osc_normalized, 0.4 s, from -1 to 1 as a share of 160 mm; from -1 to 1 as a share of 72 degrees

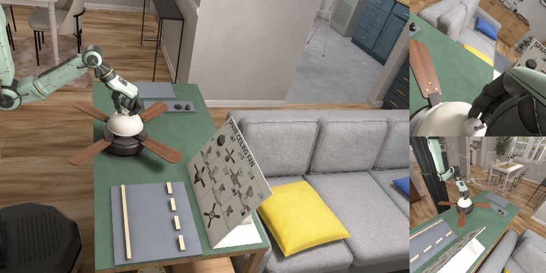R 501 -77 186, -2 -2 -100, 94 -35 -1, 26, tips 20 34 149, 31 78 149, 8 79 149, -13 51 67. Base. Camera 172 -1248 1014, 43 68 -60, 89 -42 16

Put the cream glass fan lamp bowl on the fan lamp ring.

[0.002, 0.000, 0.010, 0.000, 0.000, 0.000, 0.49, -0.012, -0.146, 0.039, 0.011, 0.073, 0.020, 0.001, 0.086, 0.032, 0.000, 0.000, 0.000, 0.000, 0.000, 0.000]
